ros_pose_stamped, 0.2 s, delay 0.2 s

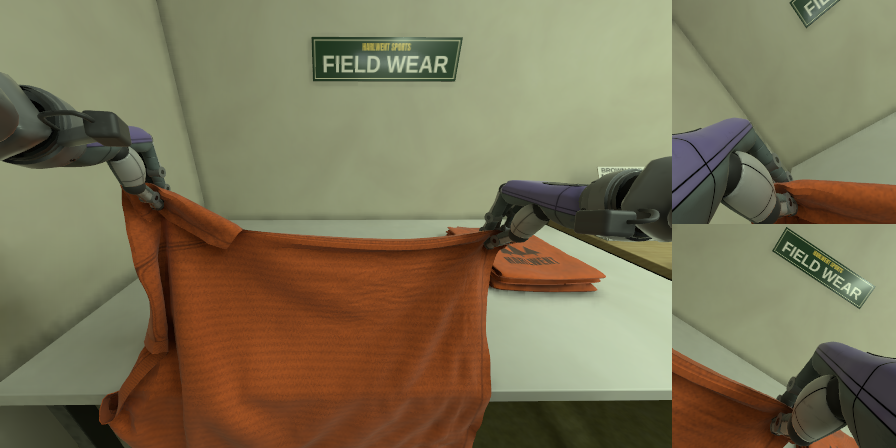R 529 -242 1047, 47 7 -88, 88 3 47, 0, tips 15 41 124, 22 50 126, 5 49 126, -12 47 122. L 538 263 1112, 46 10 -88, -86 -19 -47, 0, tips 13 -37 125, 21 -49 125, 3 -48 126, -13 -47 121. Base. Head 0 23. Camera 214 0 1204, 92 0 -39, 0 -100 0
right_pose: {position: {x: 0.5288, y: -0.2421, z: 1.0470}, orientation: {x: 0.671, y: 0.701, z: 0.192, w: 0.148}}
right_gripper: {position: 0.0000}
right_thumb: {thumb_x: 0.0149, thumb_y: 0.0405, thumb_z: 0.1244}
right_index: {index_x: 0.0220, index_y: 0.0499, index_z: 0.1256}
right_middle: {middle_x: 0.0047, middle_y: 0.0486, middle_z: 0.1260}
right_ring: {ring_x: -0.0123, ring_y: 0.0467, ring_z: 0.1219}
left_pose: {position: {x: 0.5381, y: 0.2634, z: 1.1124}, orientation: {x: -0.755, y: 0.608, z: -0.154, w: 0.189}}
left_gripper: {position: 0.0000}
left_thumb: {thumb_x: 0.0133, thumb_y: -0.0367, thumb_z: 0.1245}
left_index: {index_x: 0.0215, index_y: -0.0489, index_z: 0.1252}
left_middle: {middle_x: 0.0032, middle_y: -0.0485, middle_z: 0.1259}
left_ring: {ring_x: -0.0130, ring_y: -0.0470, ring_z: 0.1212}
base: {forward: 0.0000, left: 0.0000, turn_left: 0.000}
head: {pan: -0.002, tilt: 0.398}

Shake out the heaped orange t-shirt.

right_pose: {position: {x: 0.5298, y: -0.2422, z: 1.0466}, orientation: {x: 0.671, y: 0.701, z: 0.191, w: 0.147}}
right_thumb: {thumb_x: 0.0208, thumb_y: 0.0803, thumb_z: 0.1016}
right_index: {index_x: 0.0181, index_y: 0.0243, index_z: 0.1123}
right_middle: {middle_x: 0.0053, middle_y: 0.0344, middle_z: 0.1187}
left_pose: {position: {x: 0.5391, y: 0.2634, z: 1.1120}, orientation: {x: -0.756, y: 0.608, z: -0.153, w: 0.189}}
left_thumb: {thumb_x: 0.0209, thumb_y: -0.0782, thumb_z: 0.1016}
left_index: {index_x: 0.0178, index_y: -0.0253, index_z: 0.1126}
left_middle: {middle_x: 0.0054, middle_y: -0.0353, middle_z: 0.1181}
base: {forward: 0.1065, left: 0.0000, turn_left: -0.002}
